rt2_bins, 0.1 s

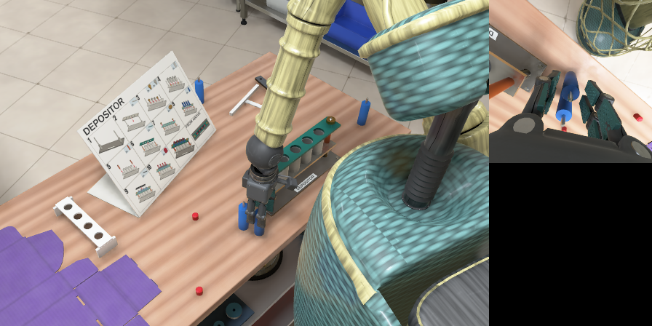R 432 49 90, 1 0 -100, -63 77 -1, 47. Base. Camera -257 457 1106, 62 -32 -72, -45 -90 2

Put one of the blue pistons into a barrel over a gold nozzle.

0 128 128 128 128 128 128 238 128 128 128
